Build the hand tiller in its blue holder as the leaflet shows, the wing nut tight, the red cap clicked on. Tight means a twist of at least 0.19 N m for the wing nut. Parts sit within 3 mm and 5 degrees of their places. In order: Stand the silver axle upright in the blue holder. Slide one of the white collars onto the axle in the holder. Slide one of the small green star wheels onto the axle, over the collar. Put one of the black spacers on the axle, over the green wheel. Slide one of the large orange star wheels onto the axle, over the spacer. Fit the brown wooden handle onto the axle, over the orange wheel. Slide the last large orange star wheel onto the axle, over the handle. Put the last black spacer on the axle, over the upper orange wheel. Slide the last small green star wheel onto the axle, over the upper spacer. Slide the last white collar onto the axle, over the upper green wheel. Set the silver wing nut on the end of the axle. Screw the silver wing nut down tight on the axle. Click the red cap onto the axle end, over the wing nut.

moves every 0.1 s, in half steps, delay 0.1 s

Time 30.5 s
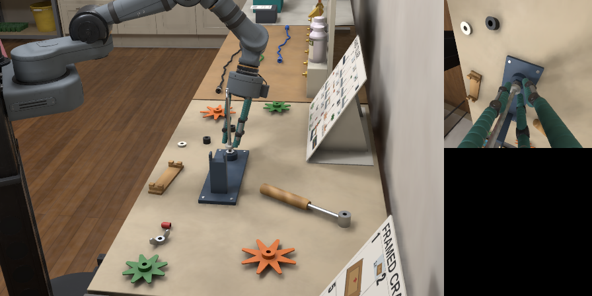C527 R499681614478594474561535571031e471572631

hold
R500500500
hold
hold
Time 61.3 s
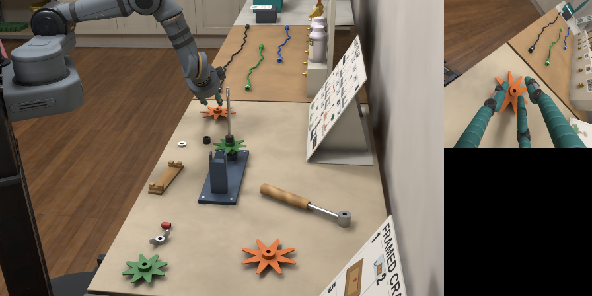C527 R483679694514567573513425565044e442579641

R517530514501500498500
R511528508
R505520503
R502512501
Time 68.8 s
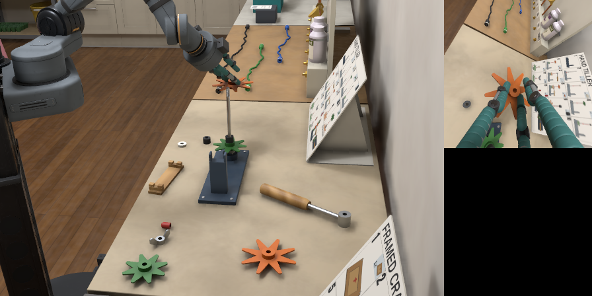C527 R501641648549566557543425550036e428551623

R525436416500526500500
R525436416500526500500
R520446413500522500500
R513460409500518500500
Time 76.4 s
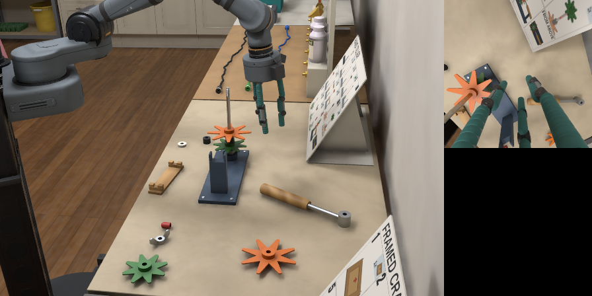C527 R526661597513599498599487508052e464564612

R542532418496530478500e501542469
R541530420494528477477e495540475
R538528425493528476500
R538526430491528475500
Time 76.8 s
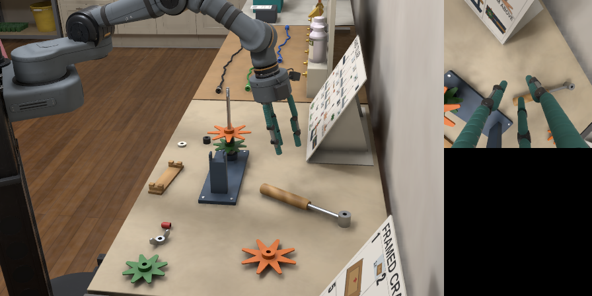C527 R535667579525596491595474486052e466572604

R535526430490526472500
R534524432490526472500
R534524432489524474500
R535524435487524473500
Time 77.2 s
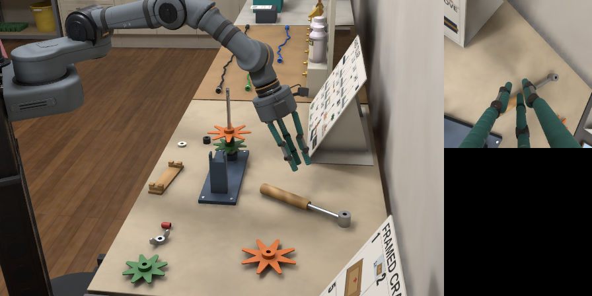C527 R543673564539590480584456469029e466581601

R532524436488524471500
R531522437487524473500
R529520438486522475500
R529520445488520475500
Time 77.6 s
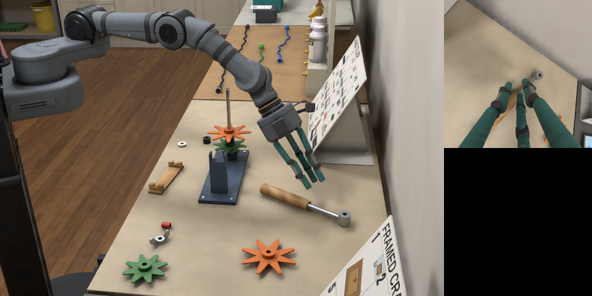C527 R550678550550579465568439459029e465594599

R523514458490516481500
R512508473491510486500
R507502488
R502500496497500496500
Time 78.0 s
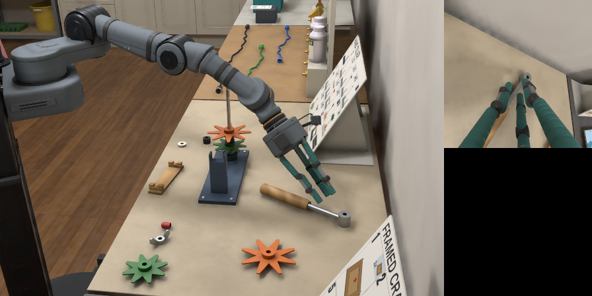C527 R555681541555570454554428456029e464610599

hold
hold
hold
hold
hold
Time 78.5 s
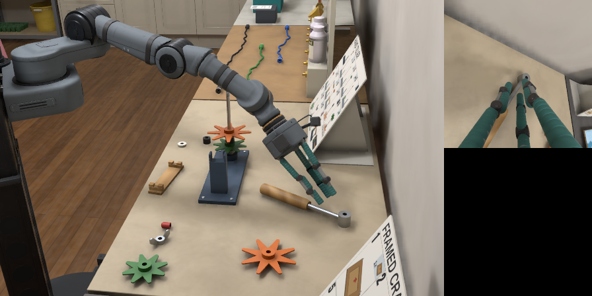C527 R555681541556568453553427457029e463612599

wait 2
R500506496
R499512488
R499520481
R500526479
R500530487
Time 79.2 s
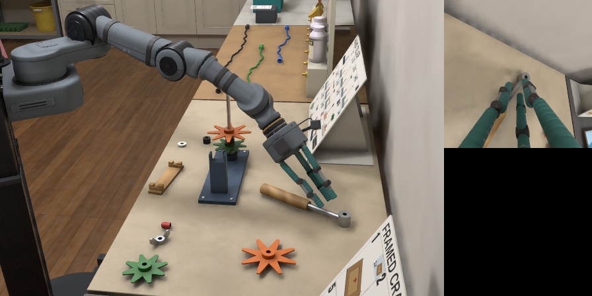C527 R555683538556568453553427457029e464613598

R501526494
R501520498
R499512497
R500506500
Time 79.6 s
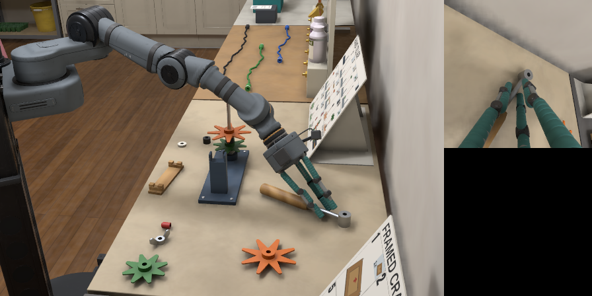C527 R555689536556568453553427457029e464618595

hold
hold
R500500500500502500479
hold
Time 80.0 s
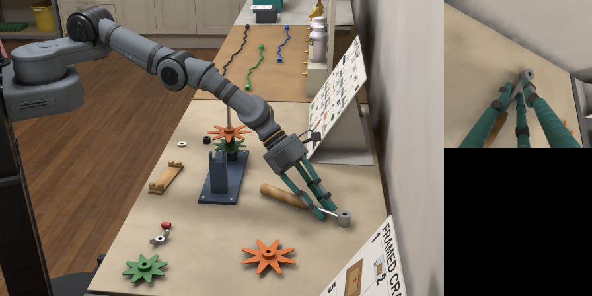C527 R555690536556568453553427457029e464619595

hold
hold
hold
hold
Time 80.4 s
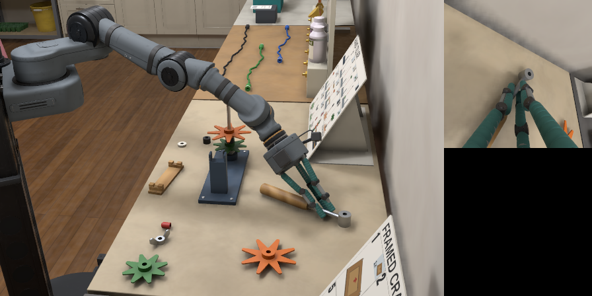C527 R555690536556568453552427456016e464619596

hold
hold
hold
hold
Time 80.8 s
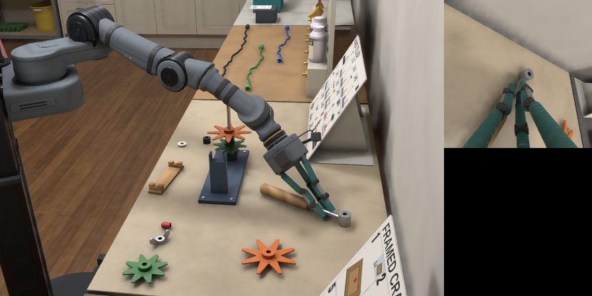C527 R555690536556568453552427457015e464620596

R500490500
R499478502502498501500
R497462505501494503500
R493450508503490506500
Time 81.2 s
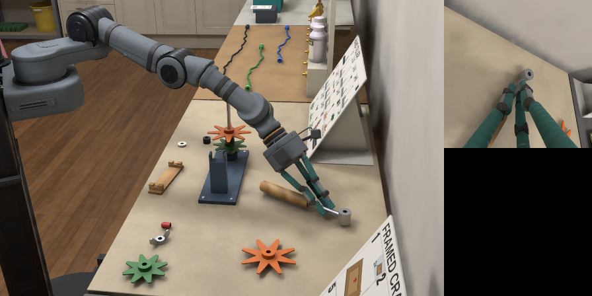C527 R555687537557568454553427457015e464617596

R489450517507482508500
R485454524509474512500
R487464525509474512500
R485472515506480510500
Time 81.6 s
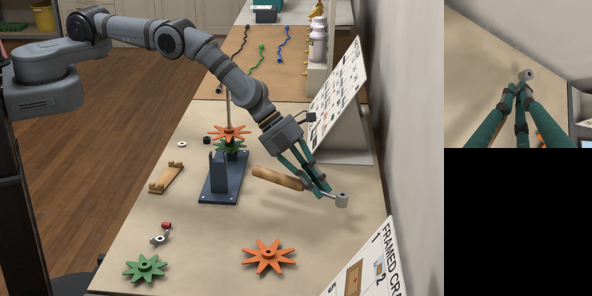C527 R553677540558573464563431463015e465596592

R482482508506484510500e496450478
R485478515506482510500e478498502
R488464530506472510500
R479458530505468512500
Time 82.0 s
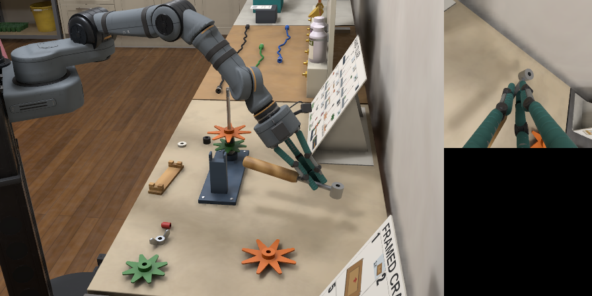C527 R550672543557578475572437470015e465583587

R478458524506466514500
R473458524506466514500
R473458529504466514500
R472458530502466513500
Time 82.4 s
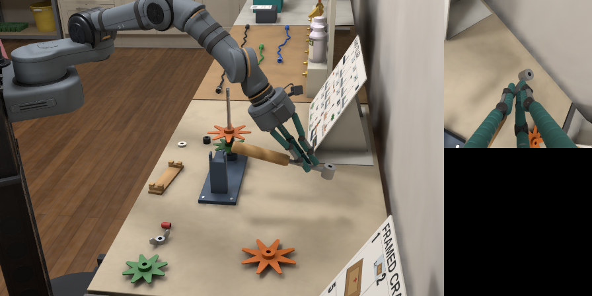C527 R545663549554583491582445487015e461576586

R470464534502464513500
R467468532501464510500
R465474536500464509500
R462476541501464507500
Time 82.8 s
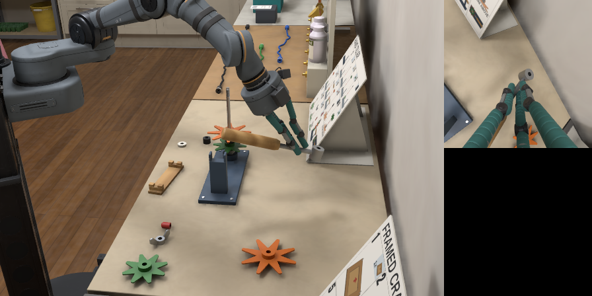C527 R539655557549587504586450509015e459568585

R459478542501464507500
R459476542500464504500
R461476543501462503500
R461476543502462501500
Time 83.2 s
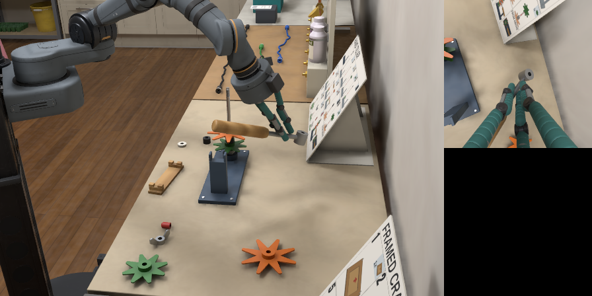C527 R531649566545588516582453532015e455562586

R460478540503464499500
R460478540503464499500
R459478542505464498500
R462476541506464497500
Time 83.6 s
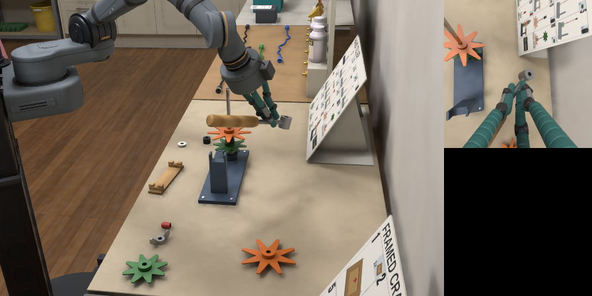C527 R523644575540587529570450552015e451557587

R463478539507464495500
R461478538509466496500
R460478540509466496500
R462476541510466494500
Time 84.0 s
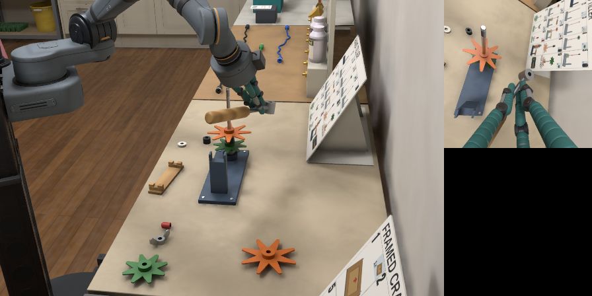C527 R515639583536583543552444564015e449554586

R462478541512464495500
R462478536514466496500e501504489
R462478536515466497500
R464480537515466497500
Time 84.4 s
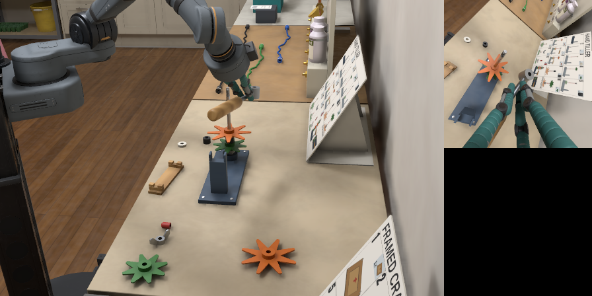C527 R508633592527577558532436570015e448552585

R464482537515468497500
R467482532513472498500
R473486524510478499500
R483492516507484499500
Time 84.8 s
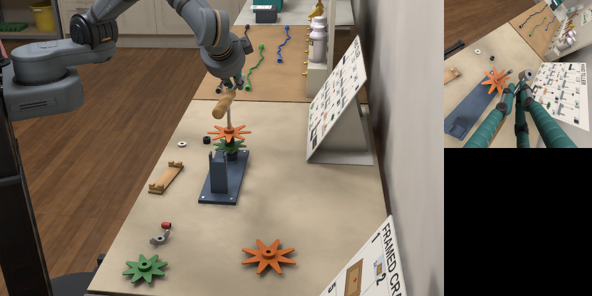C527 R501629599516569570514428568015e449553582

R492496507
hold
hold
R498500499497500501500
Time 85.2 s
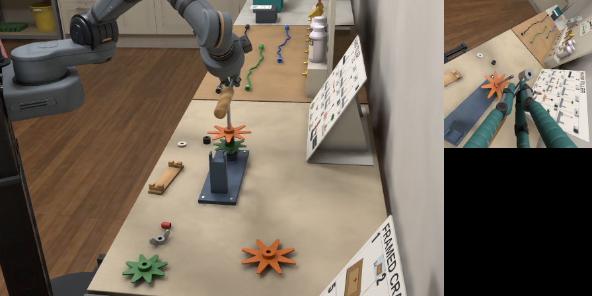C527 R500628601512567573511426567015e450553581

hold
R500500500
hold
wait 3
R490502497
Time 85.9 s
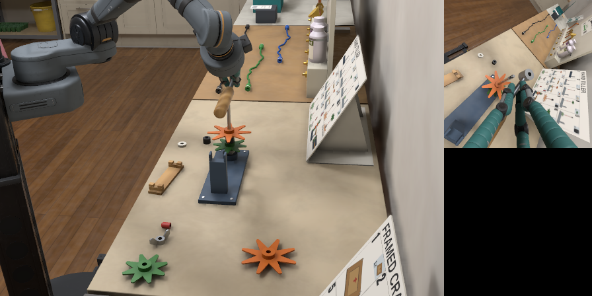C527 R500628601512568572511427567015e450553581

R483506493
R475508491500498500500
R473510490
R483508493
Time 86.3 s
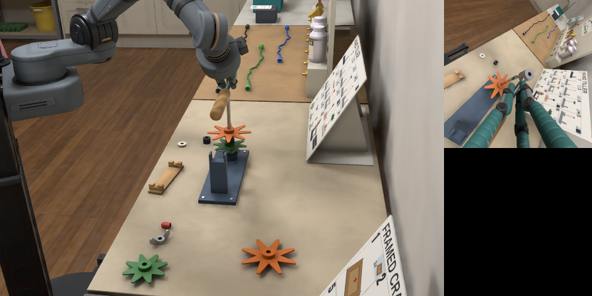C527 R496630600512568572511427567015e449552581

R493506496
hold
hold
hold
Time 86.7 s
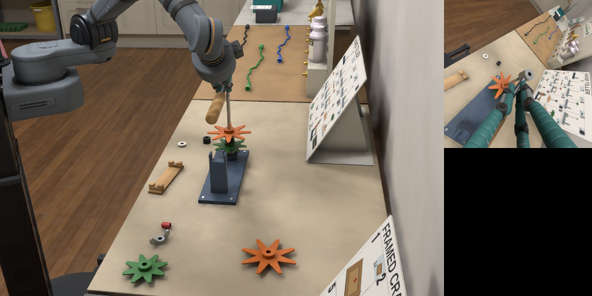C527 R494631599511568573510427567015e448552580

R500500500
R501504503
R504506505
R504508505
R501510503
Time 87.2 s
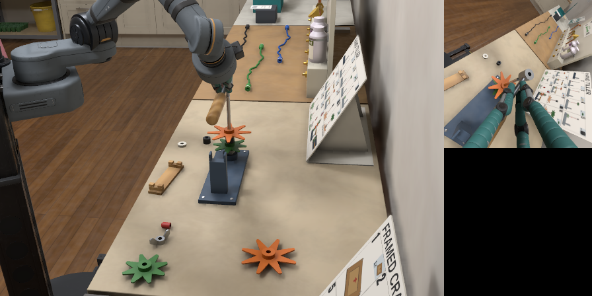C527 R494632599511568573511427567015e448553580

R498510499
R497510496
hold
hold
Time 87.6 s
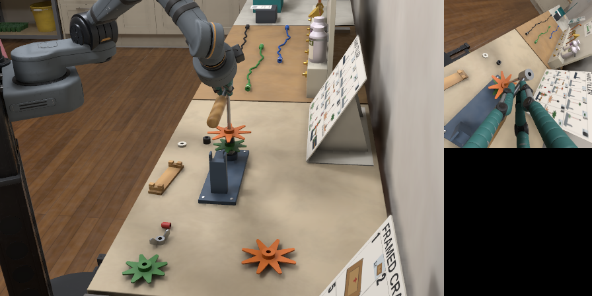C527 R495634599511568573510427567015e449554580

R500500500
hold
hold
R500508500
R500520500
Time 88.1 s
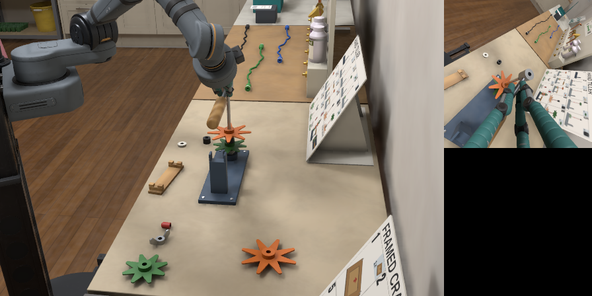C527 R495635599511568573511427567015e449554580

R500540500
R500556500
R498572499
R498598504492498502500
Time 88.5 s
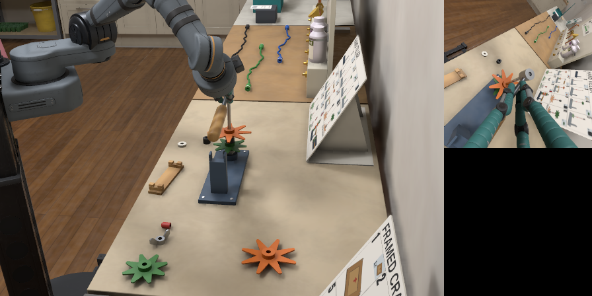C527 R495639598513565575510424564015e451558577

R513504505497500501500
R510504507
hold
hold
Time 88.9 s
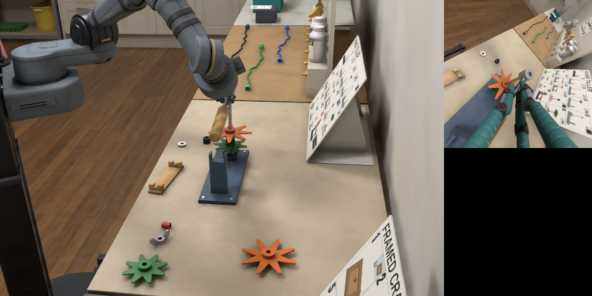C527 R496639598513564576510423563015e451559576

hold
hold
R501504503
R500502500
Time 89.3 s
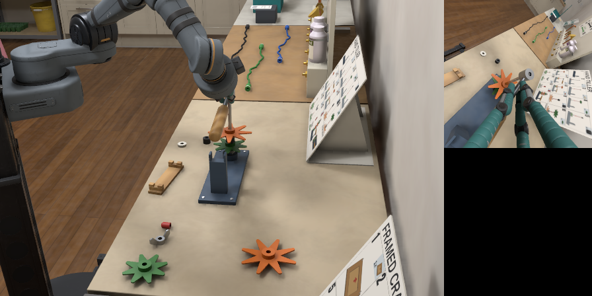C527 R496639598513564576510423563015e451559576

hold
hold
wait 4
R499500502497500501500
R498498504493500501500
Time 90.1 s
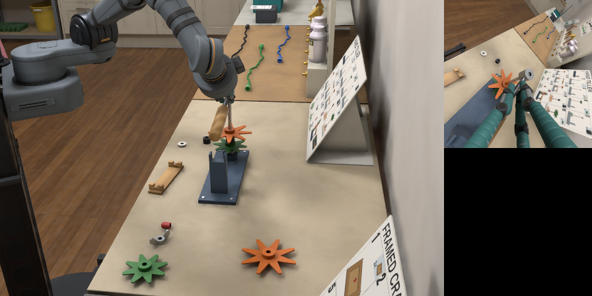C527 R495639598513564575510424564015e451558576

R497494505491500500500
R497492505488500501500
R496492503489500499500
R496494503493500501500
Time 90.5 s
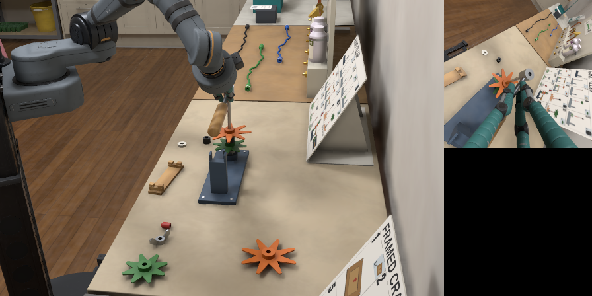C527 R495638599514569572510427568015e449555579

hold
hold
hold
R500502500498500499500
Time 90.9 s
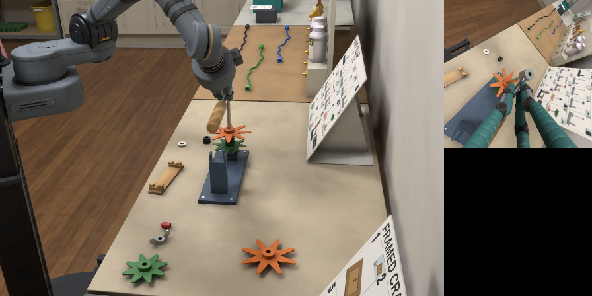C527 R495638599513571570510429570015e448554581

R500506500
R500510500
R500512500
R500498500
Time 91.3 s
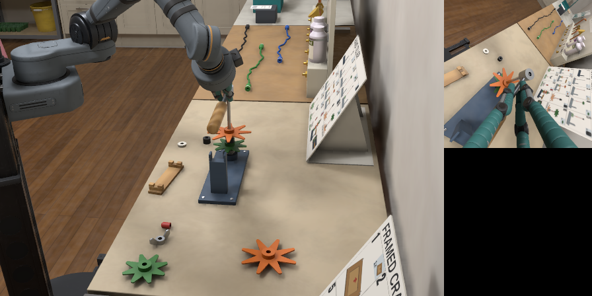C527 R495638599514570570510429570015e448554581

R500496500
hold
hold
hold
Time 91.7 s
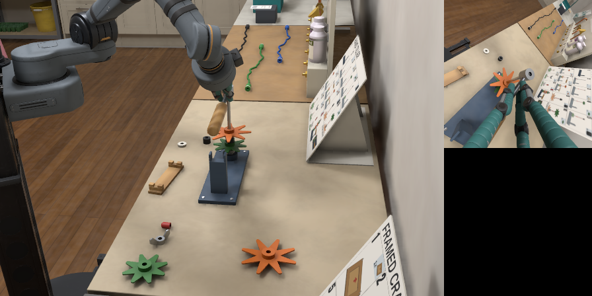C527 R495638600514571569510430570015e448554581

hold
R498498499
R498496499496500500500
R499494497
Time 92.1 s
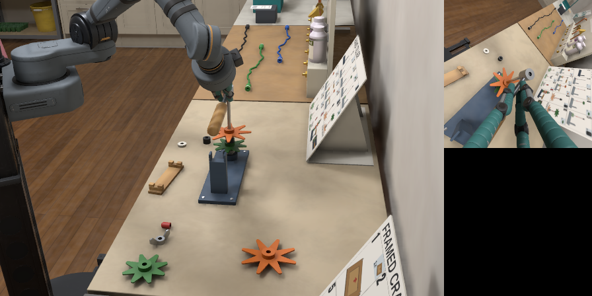C527 R495638599514571569510429570015e448554581

R498494499494500499500
R498498499
R498504499497500501500
R500510500
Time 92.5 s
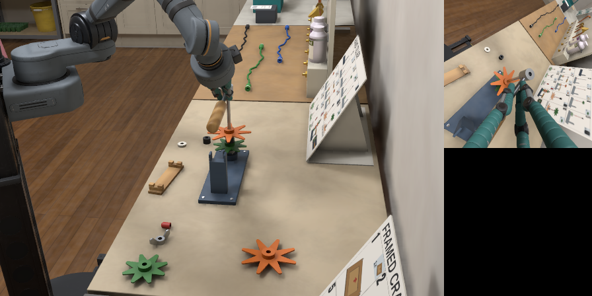C527 R494637599514573567510432573015e447552583

R500512500
R498498499
hold
R502498501
